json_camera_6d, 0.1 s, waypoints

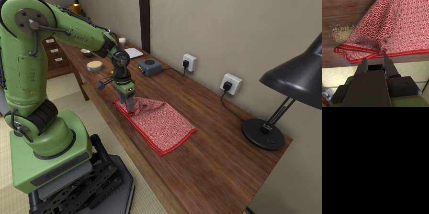R -157 -15 669, -4 73 68, 70 51 -50, 48. Camera 1295, 3 -73 -68
{"arm": {"position": [-0.157, -0.015, 0.669], "rotation": [0.715, -0.458, 0.529, 0.698, 0.508, -0.504], "gripper": 0.048}}

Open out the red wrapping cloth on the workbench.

{"arm": {"position": [-0.147, -0.007, 0.666], "rotation": [0.800, -0.392, 0.454, 0.599, 0.560, -0.573], "gripper": 0.048}}
